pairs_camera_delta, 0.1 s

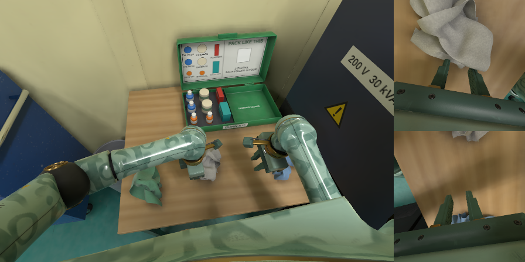R 202 109 606, -15 49 86, -14 -87 48, 26. L -8 145 652, 3 55 83, 22 81 -54, 37. Base. Head -11 56. Camera 660, 0 -56 -83

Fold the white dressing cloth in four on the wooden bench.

R: position x=+0 y=+0 z=+0 | L: position x=+1 y=+6 z=+12 rotation rx=+0.5 ry=+1.9 rz=+2.9 | base forward=+0 left=+0 turn_left=+0.0 | head pan=+0.1 tilt=+0.0
